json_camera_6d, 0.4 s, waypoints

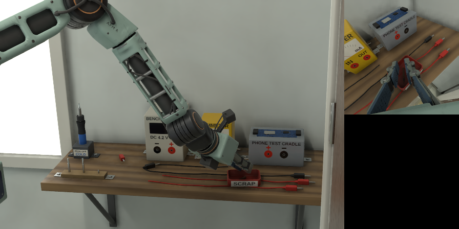R 181 132 1485, 54 37 76, 77 16 -62, 18. Base. Camera 664, -4 -94 -33
{"arm": {"position": [0.181, 0.132, 1.485], "rotation": [0.351, -0.916, 0.196, 0.767, 0.162, -0.621], "gripper": 0.018}, "base": [0.000, 0.000, 0.000]}

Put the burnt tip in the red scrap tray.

{"arm": {"position": [0.162, 0.070, 1.443], "rotation": [0.411, -0.866, 0.287, 0.768, 0.159, -0.620], "gripper": 0.050}, "base": [0.000, 0.000, 0.000]}
